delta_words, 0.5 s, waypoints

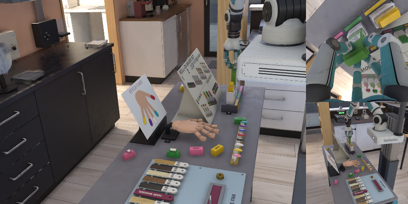R 385 523 1606, 3 100 -2, -94 4 35, 19, tips 0 -21 146, 31 -10 146, 9 13 145, -9 13 145, -31 -10 146. Base. Camera 725, -3 40 92, 100 6 0

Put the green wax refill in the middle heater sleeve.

R down 59 close 15t500516492i478504490m495483490r503484492l522505490 B500500500
